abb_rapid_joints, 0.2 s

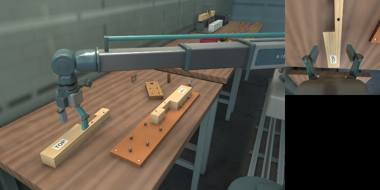R joints -44 91 213 263 0 -92 128, 720 654 72, 0 0 -100, -99 -11 0, 81. Torso joints 645. Camera 182 1088 522, 46 -76 -46, -86 -51 0
MoveAbsJ [-44.4,91.5,213.5,263.3,-0.2,-91.6,128.2], vmax, fine, tool0;
g_MoveTo 80.5;
Set_torso [645.3];

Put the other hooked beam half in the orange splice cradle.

MoveAbsJ [-44.3,90.8,213.4,263.2,0.3,-90.8,127.7], vmax, fine, tool0;
g_MoveTo 73.6;
